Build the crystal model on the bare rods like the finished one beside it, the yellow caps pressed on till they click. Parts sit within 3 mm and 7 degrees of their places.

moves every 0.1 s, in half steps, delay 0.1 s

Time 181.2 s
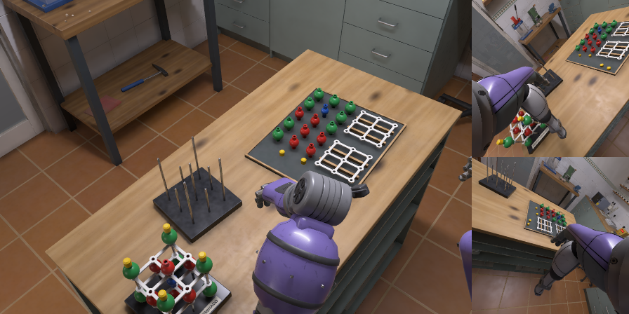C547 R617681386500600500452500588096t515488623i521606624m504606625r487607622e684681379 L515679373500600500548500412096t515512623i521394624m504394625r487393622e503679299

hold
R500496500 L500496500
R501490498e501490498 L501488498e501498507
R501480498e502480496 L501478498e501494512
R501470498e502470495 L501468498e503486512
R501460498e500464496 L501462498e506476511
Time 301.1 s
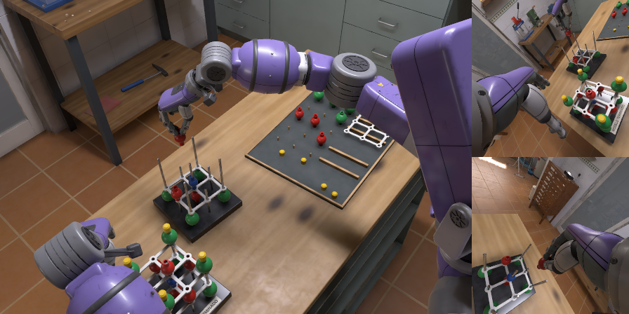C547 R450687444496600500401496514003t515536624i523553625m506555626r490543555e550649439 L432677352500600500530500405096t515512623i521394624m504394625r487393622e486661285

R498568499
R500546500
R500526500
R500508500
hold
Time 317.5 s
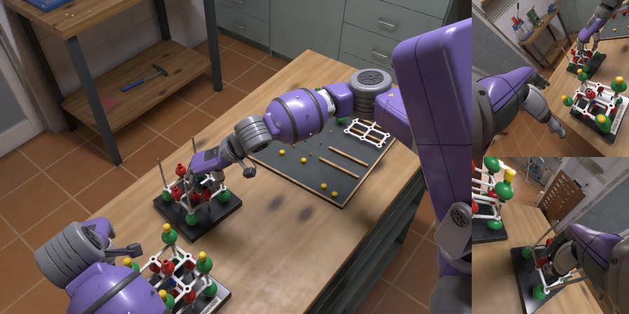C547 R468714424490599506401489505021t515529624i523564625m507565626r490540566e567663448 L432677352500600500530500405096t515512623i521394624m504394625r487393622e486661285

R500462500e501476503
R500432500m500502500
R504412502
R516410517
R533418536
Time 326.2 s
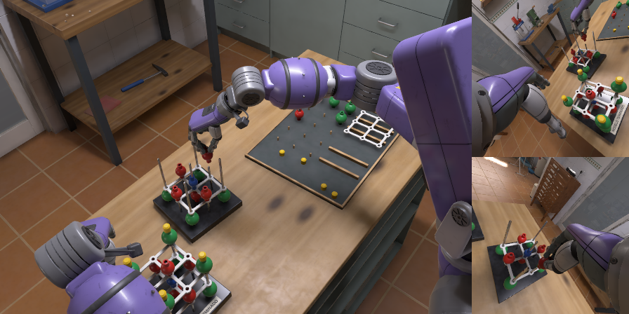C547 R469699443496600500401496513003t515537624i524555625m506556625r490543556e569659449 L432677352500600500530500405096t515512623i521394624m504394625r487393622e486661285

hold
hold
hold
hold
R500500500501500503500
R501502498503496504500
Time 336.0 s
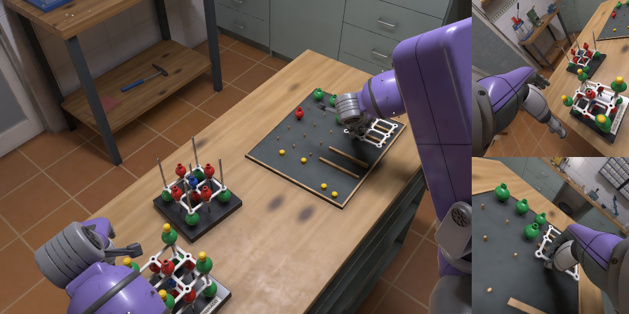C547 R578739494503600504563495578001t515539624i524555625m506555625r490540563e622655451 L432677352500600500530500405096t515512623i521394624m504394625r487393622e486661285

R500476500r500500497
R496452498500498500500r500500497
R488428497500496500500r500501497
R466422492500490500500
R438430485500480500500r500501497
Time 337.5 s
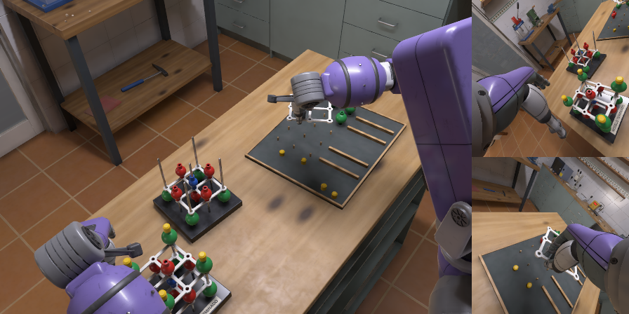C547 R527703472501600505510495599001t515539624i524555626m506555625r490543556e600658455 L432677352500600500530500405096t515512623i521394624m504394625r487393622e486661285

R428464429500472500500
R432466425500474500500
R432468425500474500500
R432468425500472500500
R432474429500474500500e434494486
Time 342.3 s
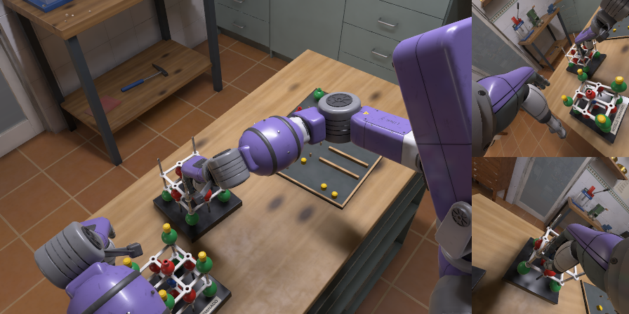C547 R463713420492599510434487574007t515536624i523558626m506558626r490543556e548669435 L432677352500600500530500405096t515512623i521394624m504394625r487393622e486661285

Rt500497500r500497506
Rr500497507
Rr500499505
Rr500500504
hold
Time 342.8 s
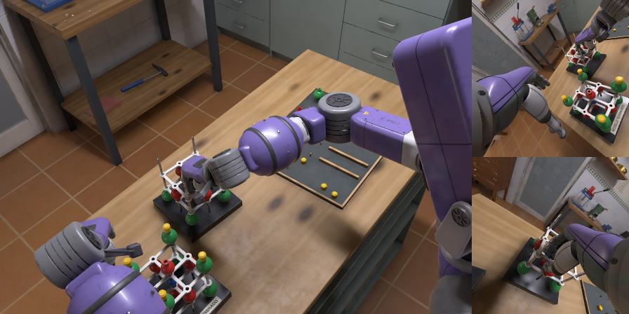C547 R463713420492599510434487574014t515532624i523562626m506562626r490540564e548669435 L432677352500600500530500405096t515512623i521394624m504394625r487393622e486661285

hold
R500482500t500495500i500505499m501505499
R500460500e497476505
R500430500e496462505
R505414504m500502500e499458506
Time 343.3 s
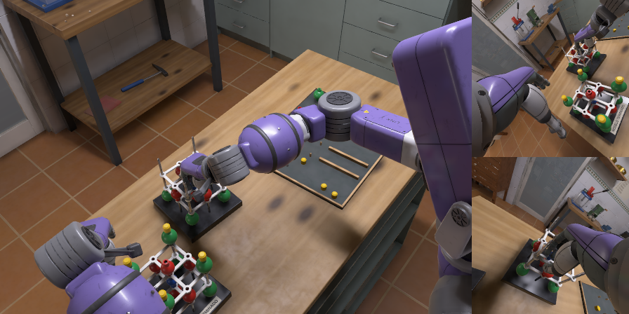C547 R463707420492599510434487574023t514528624i523566625m507566625r490540566e548665436 L432677352500600500530500405096t515512623i521394624m504394625r487393622e486661285

R519410525e517458519
R538434550498498499500e541468535
R554458573498498499500
R563484586498498499500
R567502591497496496500
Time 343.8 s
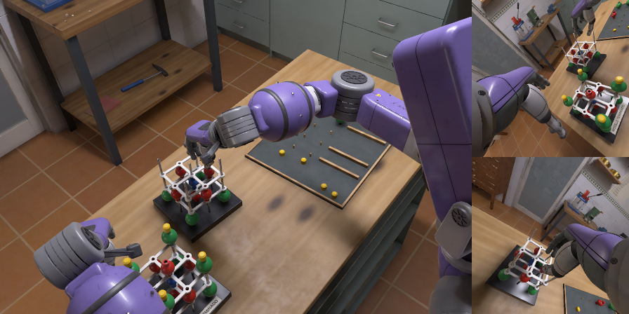C547 R471690431492599510433488573025t514527624i523567625m507567625r490540566e561658445 L432677352500600500530500405096t515512623i521394624m504394625r487393622e486661285

R566502588
R568506589499498497500e592494536
R564510584498498499500e589492528
R562516583498498499500
R558520577498498499500
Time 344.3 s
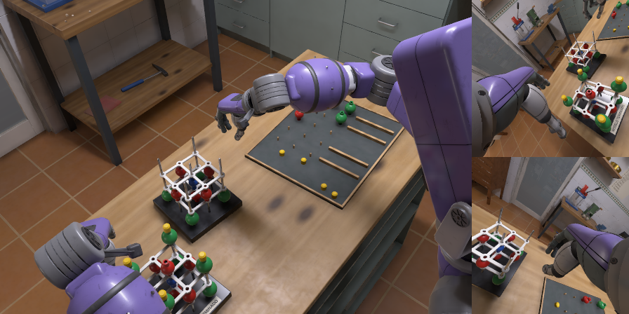C547 R489691454493599508431490571025t514527624i523567625m507567625r490540566e584657453 L432677352500600500530500405096t515512623i521394624m504394625r487393622e486660285

R555528574499498497500
R554530573499498497500
R553532570498496499500
R553530570
R553530570498498499500
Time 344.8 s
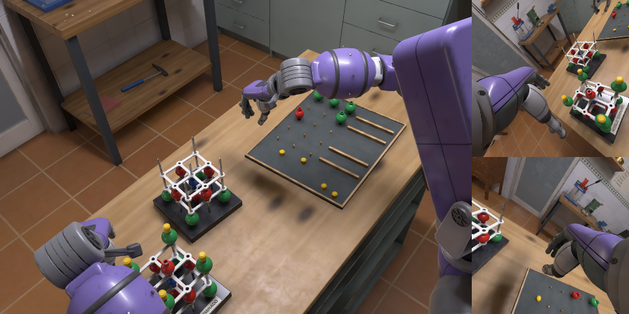C547 R504699474494600506429492570025t514527624i523567625m507567625r490540566e601657455 L432677352500600500530500405096t515512623i521394624m504394625r487393622e486661285

R553532570
R554534571499498497500
R554532571
R553532570498498499500
R551532569498498499500
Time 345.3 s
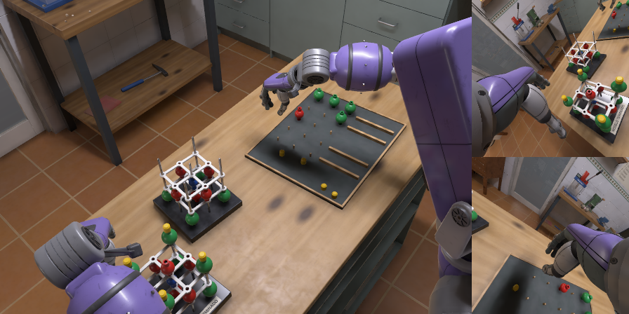C547 R518707492496600505428494569025t514527624i523567625m507567625r490540566e611656454 L432677352500600500530500405096t515512623i521394624m504394625r487393622e486661285

R554532573498498499500
R553532570
R554530568500498500500
R550530567501498498500
R541524553499498497500
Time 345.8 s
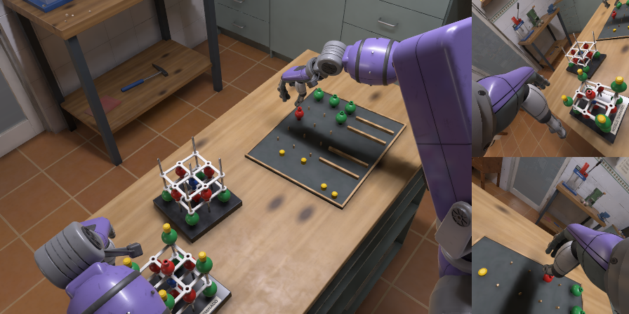C547 R532716511496600503426495567025t514527624i523567625m507567625r490540566e614656453 L432677352500600500530500405096t515512623i521394624m504394625r487393622e486661285

R526518537
R513508520
R504502506
hold
hold
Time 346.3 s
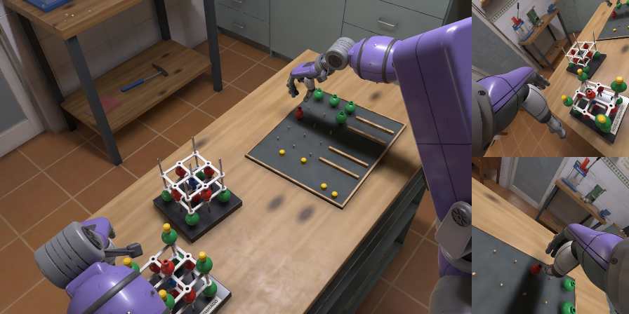C547 R537719518497600503426496567025t514527624i523567625m507567625r490540566e612657453 L432677352500600500530500405096t515512623i521394624m504394625r487393622e486661285

R501514498
R501528498
R501544498500498500500
R501552498
R501546498
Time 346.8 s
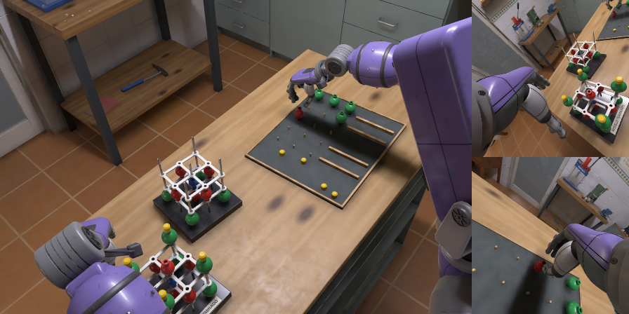C547 R537727518497600503425496566025t514527624i523567625m506567625r490540566e611660453 L432677352500600500530500405096t515512623i521394624m504394625r487393622e486661285

R500534500
R502518501
hold
hold
hold
Rt501505500i500497500m500496500
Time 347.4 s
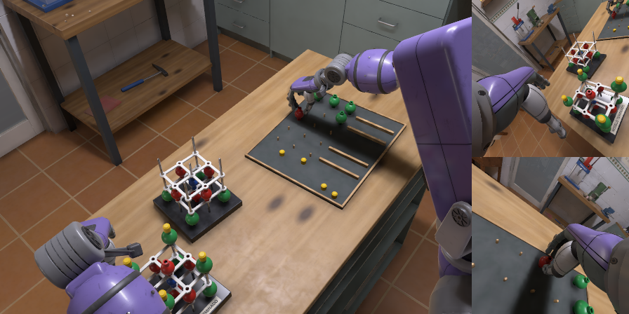C547 R538732518497600503425496566025t514527624i523567625m507567625r490540566e610661453 L432677352500600500530500405096t515512623i521394624m504394625r487393622e486661285

hold
Rm500495500
Rt500504500i500497500m500495500
Rm500495500
Rt500503500i500497500m500495500
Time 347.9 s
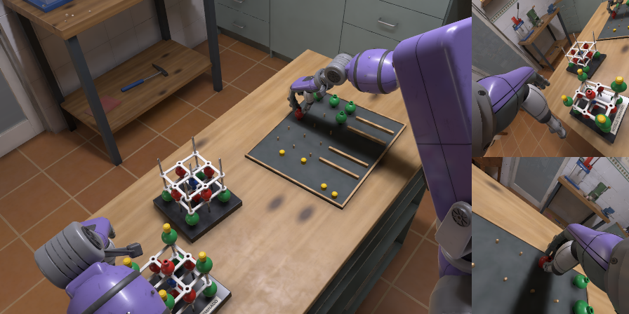C547 R538731518497600503425496566012t515534624i523563625m506560625r490540566e610661453 L432677352500600500530500405096t515512623i521394624m504394625r487393622e486661285

Rt500504500i500497500m500495500
Rt500504500i500497500m500495500
Rt500499500i500497501m499500500
Ri500497500m500500499
Ri500496500
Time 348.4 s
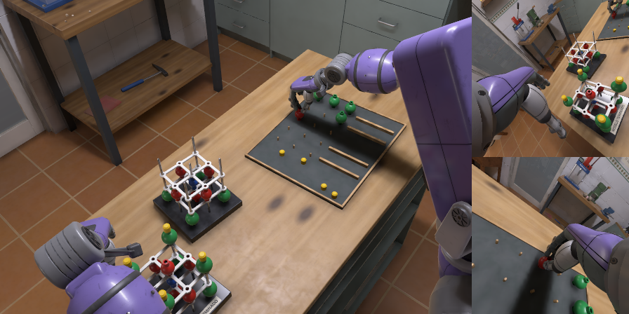C547 R538731518497600503425496566008t515535625i523558626m506557626r490540566e610661453 L432677352500600500530500405096t515512623i521394624m504394625r487393622e486661285

Ri500495500
Ri500495500
Rt500501500i500499500
Rt500506498i500498498m500497499r500500499
Rr500500497
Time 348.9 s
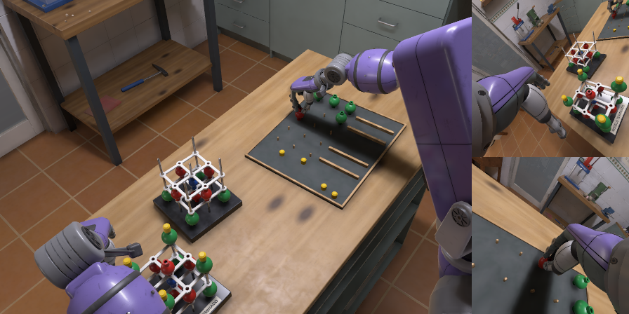C547 R538731518497600503425496566005t515535624i524555625m507557625r490540565e610661453 L432677352500600500530500405096t515512623i521394624m504394625r487393622e486661285

R498490499t500506498
R498474499t500506499i499498500m499496499r500500497
R497450496t501507498i499497499m499496498r500500497
R495424493
R477416478t501507498i499497499r500500497
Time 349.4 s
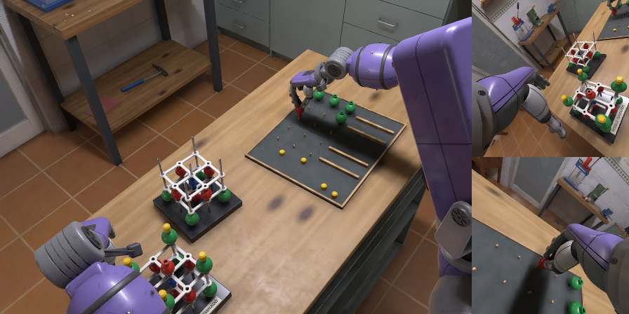C547 R537722517497600503425496566003t515537624i524554625m506556625r490540561e612658453 L432677352500600500530500405096t515512623i521394624m504394625r487393622e486661285

R454426453m500497499
R437448434500498500500t500507498r500501497
R428460425t500508498i499495499m500496499
R429468423t500509497i499495498m500495498
R426468419i499494498r500501499
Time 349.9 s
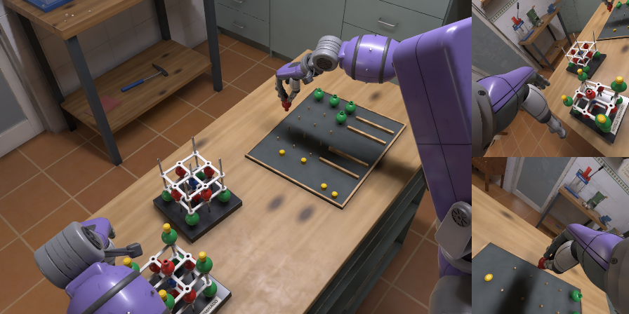C547 R521708500497600503425495565003t515537624i523554625m506556625r490541557e610657454 L432677352500600500530500405096t515512623i521394624m504394625r487393622e486661285

R425468421500498500500t501510497m500494498
R423468420r500501499
R427468422500498500500e445506502
R427468422t501509497i499496498m500495497r500501499e442500501
R427468422500496500500t501510497i499495498
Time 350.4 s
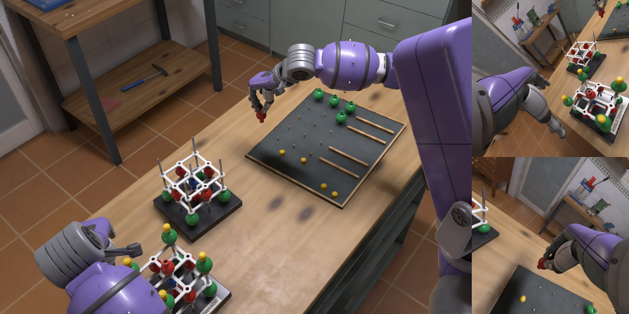C547 R502699480497600504424495565002t515537624i524554625m506556626r490543556e597659454 L432677352500600500530500405096t515512623i521394624m504394625r487393622e486660285

R426470419t501509498i499496499
R426470419t501507498i499497499m499496498
R425468421
R427468422498498499500r500500501
R425468421
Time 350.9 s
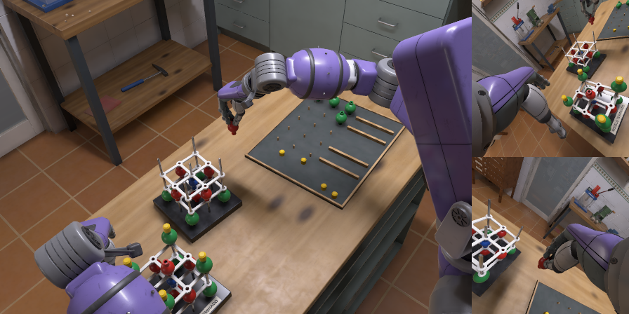C547 R482691459497600503422496563003t515537624i524555625m506556625r490543556e576660451 L432677352500600500530500405096t515512623i521394624m504394625r487393622e486661285

R427468422499498502500e416484470
R427468422
R429470423502498501500
R432478425
R447494441500498500500
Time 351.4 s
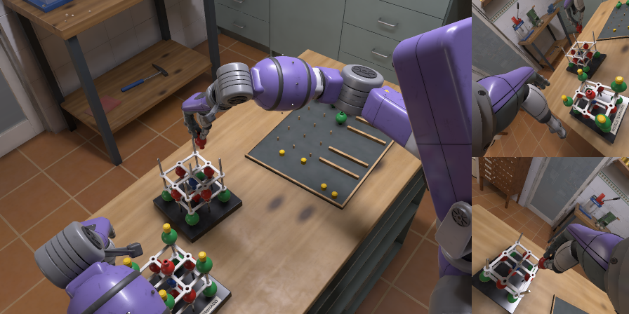C547 R463683438497600503422496562003t515537624i524555625m506556625r490543556e554656441 L432677352500600500530500405096t515512623i521394624m504394625r487393622e486661285

R468518465
R487524489
R496514498
hold
hold
